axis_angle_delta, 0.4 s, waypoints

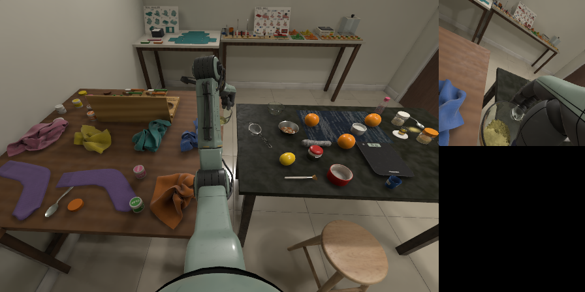R 794 -4 204, 0 -1 -100, 89 -46 0, 97, tips 19 -6 149, 31 112 151, 8 110 150, -13 52 67. Base. Head 0 44. Camera 112 0 666, 72 0 -70, 0 -100 0

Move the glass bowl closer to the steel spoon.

position: -2.3 14.3 -3.3; rotation: 0.16 0.04 0.99 3.5; gripper: 8.3; thumb: 0.0 1.2 0.2; index: 0.0 -0.4 0.1; middle: 0.0 -0.8 0.0; ring: 0.0 0.0 0.0
